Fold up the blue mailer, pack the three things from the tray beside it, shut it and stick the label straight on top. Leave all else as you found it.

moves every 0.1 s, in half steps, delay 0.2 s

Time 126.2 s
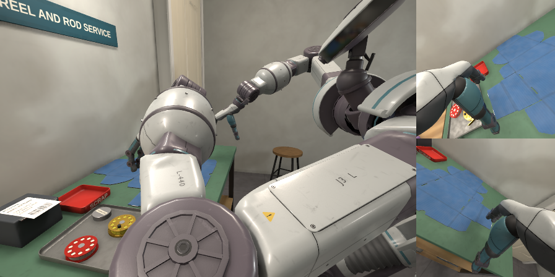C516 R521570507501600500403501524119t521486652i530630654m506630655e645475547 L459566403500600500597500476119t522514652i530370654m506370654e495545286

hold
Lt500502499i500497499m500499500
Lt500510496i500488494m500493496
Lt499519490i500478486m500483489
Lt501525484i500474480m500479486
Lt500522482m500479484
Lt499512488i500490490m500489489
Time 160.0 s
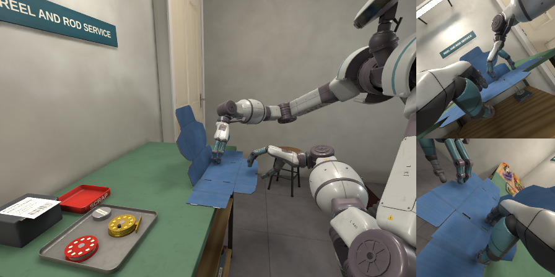C516 R516592498485599502474498404089t520503653i530612655m506612655e623553577 L554595460435573523569569476056t522480654i530404655m506404654e587589328

L466466514503500506500e474488511
Rt505504501 L479450507501500504500e473486509
Rt505504501 L479442507501500504500t500497499e474488511
L472444508501500504500e473488512
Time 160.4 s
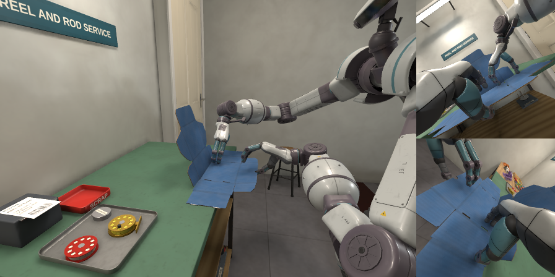C516 R516592498485599502474498404089t521503653i530613655m506612655e623552577 L547588462432569524566572477060t522484654i530404655m506404654e582587330

L460450511501500504500t500494499e470484512
Rt506504501 L452458513503500506500t500493499e470484512
Ri501500501 L443468516503500506500t500492499e470482509
L439482517501500504500t499491499e474482508
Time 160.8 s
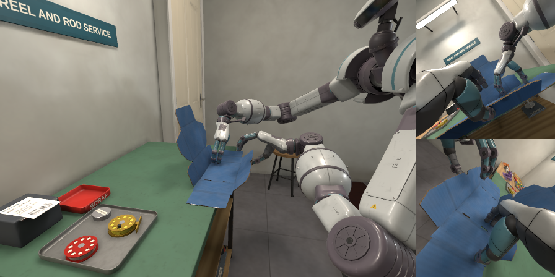C516 R516592498485599502474498404089t521503653i530613654m506612655e623552577 L540576464429566525563575478060t522484653i530404655m506404654e576584332

L435498519503500506500t500491500e480484505
L439516517503500506500t500491500
Rt502503501i500501500m500499500 L447532515501500504500t500492500
Rt501506501i500498500m500498500 L459542512501500504500
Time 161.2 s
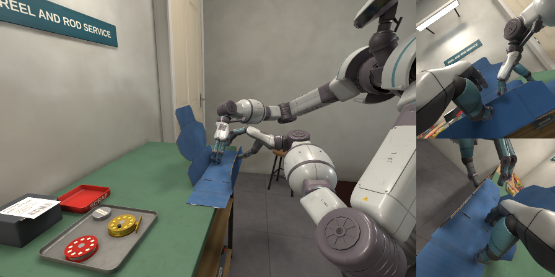C516 R516592498485599502474498404089t521503653i530612655m506612655e623552577 L528575467427563525560578480055t521479653i530404655m506404654e572581334

Rt501509500i500496500m500497499 L473548507e506504494
Rt501511500i500495500 L484542504t500499500
Rt502510500 L489530503t501504501
Rt502508500i501496500 Lt501508502
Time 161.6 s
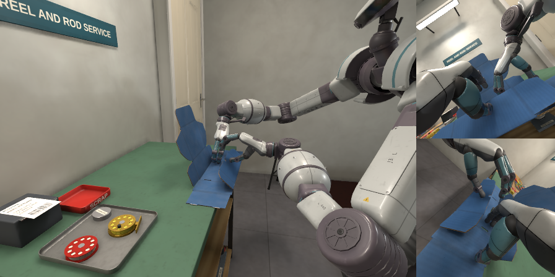C516 R516592498485599502473498404087t519503653i529612655m506610654e623553577 L524581468426562526558579480045t521469652i530404655m506404654e573582334

Rt503506501m500501501 Lt501512502
Rt503505501i501497501m500502501 Lt501515502
Rt503504501i501498501 L486518505499500501500t501518502
R496540504t503503501 L483524505t501520502
R496544504i501499500m500501500 L476536507t501522502
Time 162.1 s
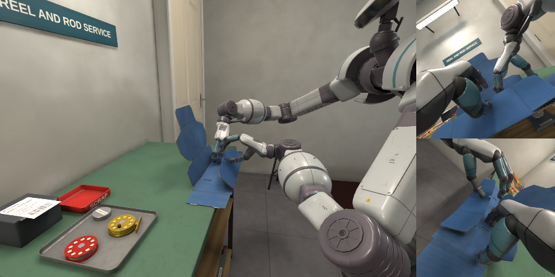C516 R516592498485599502473498404088t519503653i529612654m506611655e623553577 L524582468426562526558579480044t521468651i530404655m506404654e573582333

R496546504 L473542507t501524502
R496546504t503503501 L474540508t502526502
Lt501529503
Rt503503501i502500501 Lt502532503
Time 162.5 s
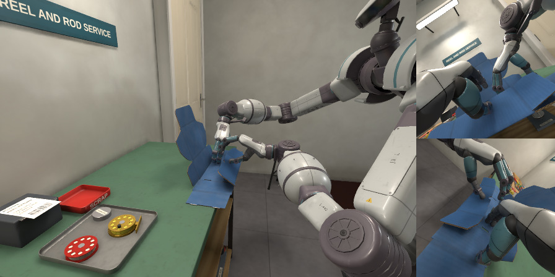C516 R516592498485599502473498404089t518502653i528611654m506612655e623553576 L523583468426562527558579480044t521468651i530404655m506404654e573582333

Lt502534502
L479528507t502537502
Rt503504500 L480508505499500501500t503539501e494494500
Rt503506500i502498500m500499499 L487488504499500499500t503540500e487490501
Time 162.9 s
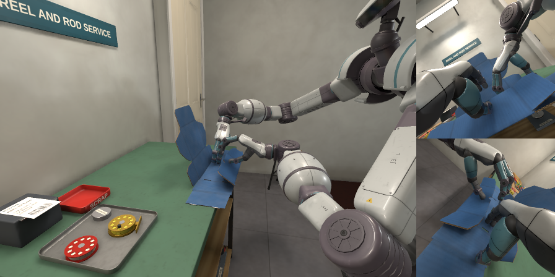C516 R516592498485599502473498404089t518502653i528611655m506612655e623553577 L523582468426562527558579480044t521469652i530404655m506404654e573582333

L499476501497500494500t502535498e487492504
Rt503505501i501498500 L514472497495500489500t500521497e490494507
Ri501498500m500501500 L531474492492500477500t499505498e487492513
Rt502504501i501499501 L537476486488500467500t498494500e481488512
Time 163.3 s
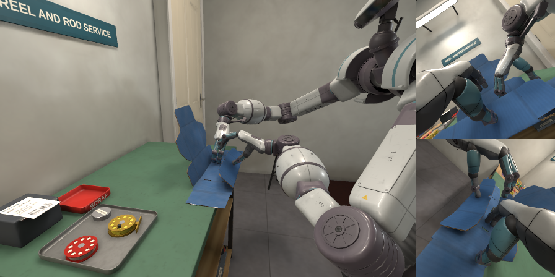C516 R516593498485599502473498404089t519502652i529612654m506611654e623553577 L523577468428565526561576478082t524506653i530404655m506404654e570580334

Rt502503501 L527468479485504464500t498479502e473474504
L513460471485510467500t498489501i500486500m500486500e468456484
L497460456486516471500t499496501i500483500m500483500e468438453
Ri501500500 L480468444486524474500t500507500i500481500m500482500
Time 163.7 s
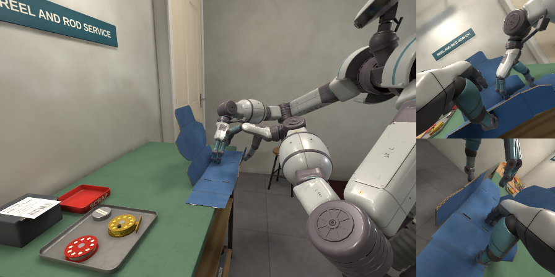C516 R516592498485599502473498404089t519502653i529612655m506611654e623553577 L531570464446581521576558471073t522497653i530404655m506403654e565574334

L467482434488530481500t500508500i500488500m500488500
L460496427489534486500
L457504424490536487500e536390365
L456504423492536489500
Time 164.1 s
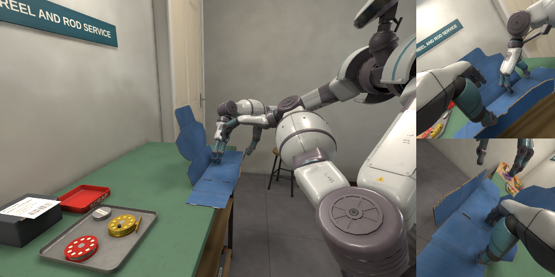C516 R516592498485599502473498404089t519502653i529612654m506611654e623553577 L529564451463591520576542451098t521502653i530383655m506383655e564556312

L455502421492536489500
L453502423490536487500
Rt502502500 L452504424490534487500
L452506424490534487500t500503500i500497500m500496500
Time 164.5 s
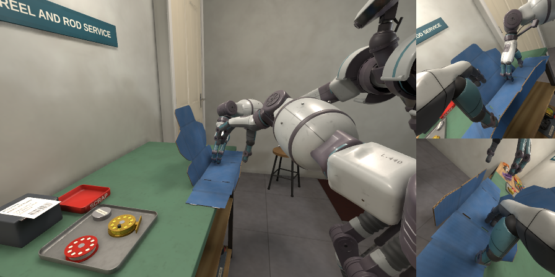C516 R516592498485599502473498404089t519502653i529612654m506611654e623553577 L522564434476595521563532429101t521503653i530381655m506381655e573533289

L450510426492534489500t500507500i500493500m500493500
L446516430490536490500t500509499i500491499m500490500
Rt502502501 L437528435489536494500t500510497i500490497m500489498
L435540441489536494500
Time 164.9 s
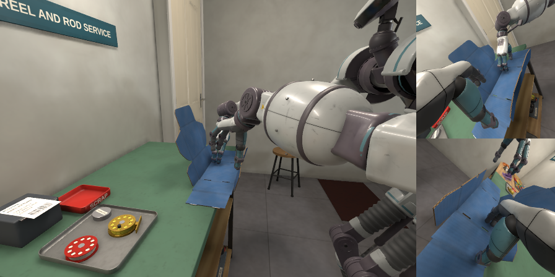C516 R516593498485599502473498404089t519502652i529612654m506611654e623553577 L514565417489598519544522413112t521508653i530375655m506376655e579521282

L434546444487534496500m500496499
L433546445487536496500
L433546445486536497500e466514531
L430542456487534498500t500502499i500490496m500498499e457514539
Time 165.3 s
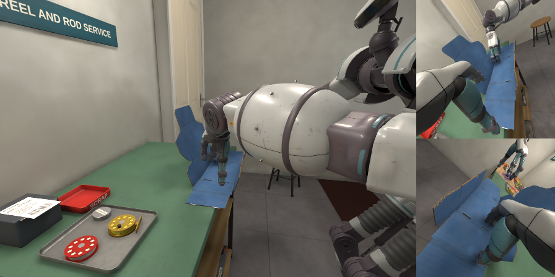C516 R516592498485599502473498404089t519502653i529612654m506611654e623553577 L502572403496599513519513403119t521516650i530373654m506367653e575523285

L420536477489530497500t500505497i500490495m500495497e442522556
L408534500490528498500i500491495e428526575
L396528522490526501500m500497498e418522593
L391524533490524501500e415516607
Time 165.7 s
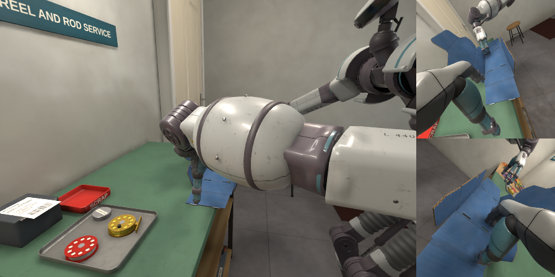C516 R516592498485599502473498404089t519502653i529611654m506611654e623553577 L487579395500600507495507400119t521519649i529368653m506364652e564528296

L393524539490522501500e417510613
L413528545493518501500e433506604
L452536554494510503500
L486540563494504503500i501495497
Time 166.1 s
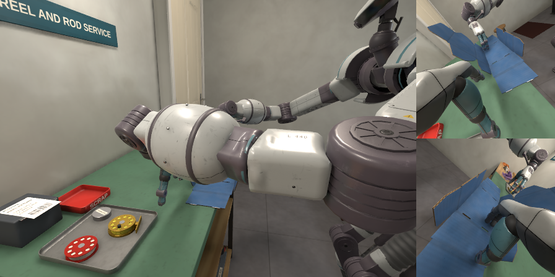C516 R516592498485599502473498404089t519502653i529611654m506611654e623553577 L466583401501600502476503403119t521521647i529368653m506363650e547531319

L509544567i501495497
L512538558i501495497
L505524531i500495497
L497510511i500495497
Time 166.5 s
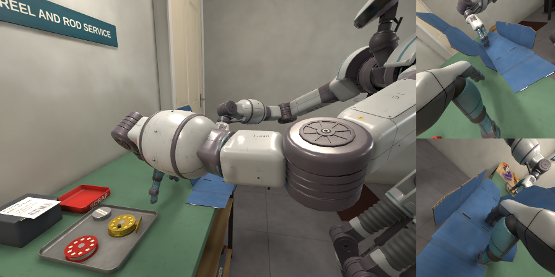C516 R516592498485599502473498404089t519502653i529612654m506611654e623553577 L465591414500600500473500404119t521521647i530368653m506363650e544535328

Li500495497
Li500495497
Li500495497
Li500495497
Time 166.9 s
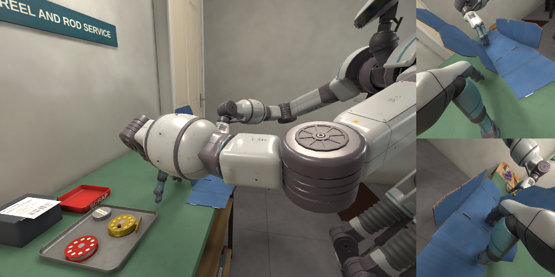C516 R516592498485599502473498404089t519502653i529612654m506611654e623553577 L466592416499600500473500404119t521521647i530368653m506363650e544535328

L494510503i500495497
Li500495497
L494510503i500495497
Li501495497
Li501495497
Li501495497
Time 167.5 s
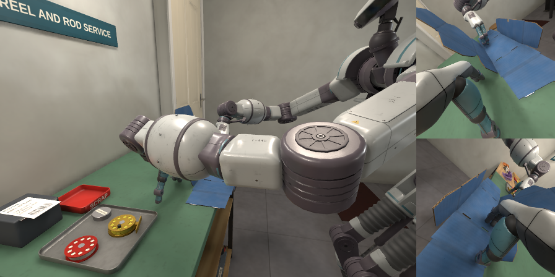C516 R516592498485599502473498404089t519502653i529612654m506611654e623553577 L466593416500600500473500404119t521521647i529368653m506363650e544535328

R499544504 L508506500i500495497
R499542504 L528508498i500495497e515498469
L537508489i500495497e521498458
L537504481i500495497e525500457
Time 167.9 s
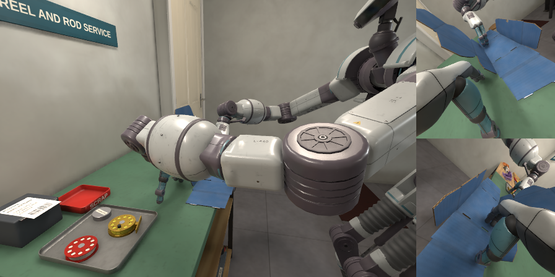C516 R516592498485599502473498404089t519502653i529612654m506611654e623553577 L469593416499600500473500404119t521521647i530368653m506363650e545535325

L537502478i500495497e525498457
L537500484i500495497e525496459
L541500491i501494496e523498464
L542496498i501493494e523498466
